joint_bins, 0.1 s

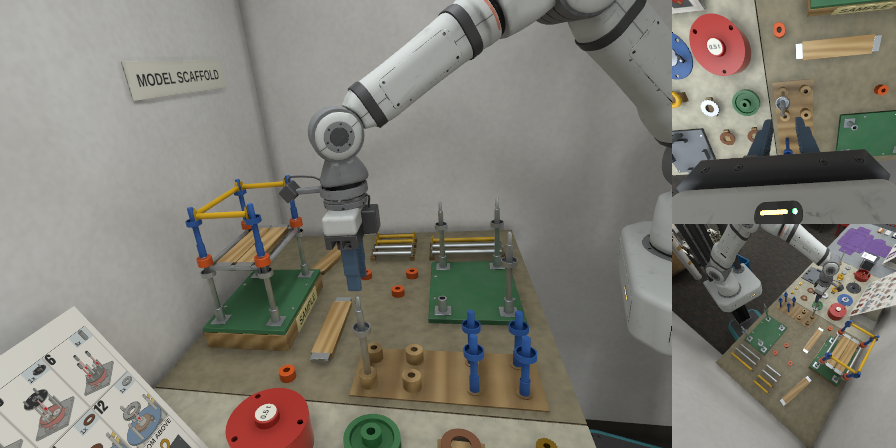R joints -38 39 81 0 62 23, 546 381 1016, -1 -1 -100, 27 -96 1, 32. Torso joints 528. Base. Camera 263 864 1317, 50 -79 -35, -86 -49 -14

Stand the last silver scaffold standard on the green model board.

128 129 127 128 128 128 74 128 128 128 128
